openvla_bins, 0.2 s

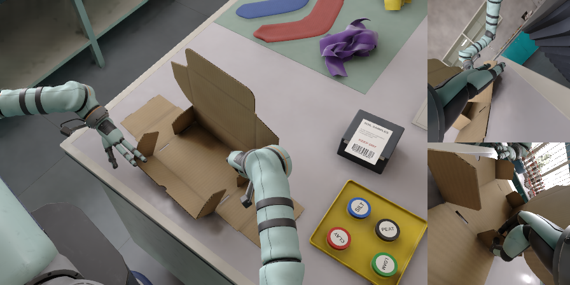R 72 76 1021, 22 43 88, -68 -58 45, 0, tips 15 30 91, 16 41 91, 5 38 52. L -229 42 1097, 38 73 57, -66 -21 72, 41, tips 58 -73 73, 29 -123 78, 5 -130 85. Base. Camera 924, -6 -57 -82

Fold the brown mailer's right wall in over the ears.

128 128 128 127 127 128 2 128 128 128 128 128 128 128 128 128 137 120 130 122 136 126 130 128 128 128 128 128 128 128 128 128 128 128 128
